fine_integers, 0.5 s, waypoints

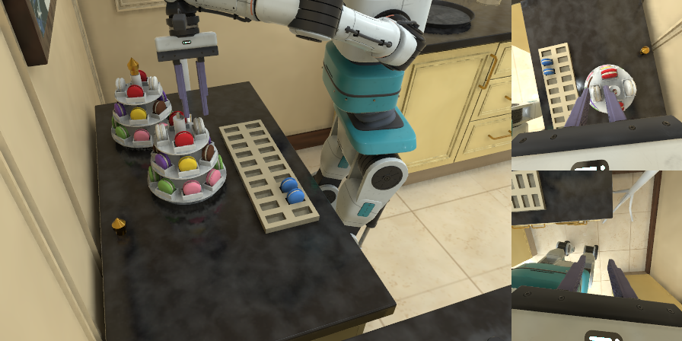R 240 -180 249, 0 0 -100, 0 -100 0, 50. L 529 298 209, -5 31 -95, 99 15 0, 31. Base. Camera 472 1120 707, -7 -76 -64, -99 10 -1
24001,-17960,24881,-31385,5,-15,4999,52882,29838,20907,-18825,-21853,-3012,3097,0,0,0

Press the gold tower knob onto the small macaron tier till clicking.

24015,-17922,24872,-31386,3,-13,4999,57688,37033,22176,-21708,-18504,-4333,4997,2,-1,0
